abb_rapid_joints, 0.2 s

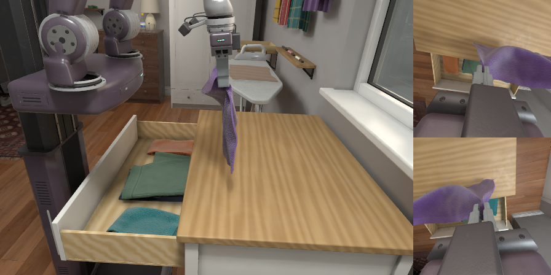R joints -7 12 7 116 0 37 7, 418 -145 494, 12 2 -99, 0 -100 -2, 11. L joints -8 12 9 115 0 38 8, 416 138 492, 10 -1 -99, 0 -100 1, 3. Torso joints 831. Base. Camera 398 -872 680, -2 90 -43, 100 4 3
T_ROB_R: MoveAbsJ [-7.3,12.3,7.4,116.0,0.2,37.5,7.3], vmax, fine, tool0;
T_ROB_R: g_MoveTo 11.1;
T_ROB_L: MoveAbsJ [-7.8,11.9,9.2,114.8,-0.3,38.2,8.3], vmax, fine, tool0;
T_ROB_L: g_MoveTo 3.3;
Set_torso [830.7];
Set_base [0.0,0.0,0.0];

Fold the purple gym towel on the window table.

T_ROB_R: MoveAbsJ [-7.1,12.4,7.4,116.0,0.3,37.5,7.1], vmax, fine, tool0;
T_ROB_R: g_MoveTo 5.6;
T_ROB_L: MoveAbsJ [-7.9,12.0,9.1,114.8,-0.4,38.3,8.6], vmax, fine, tool0;
T_ROB_L: g_MoveTo 0.0;
Set_base [0.0,0.5,0.0];
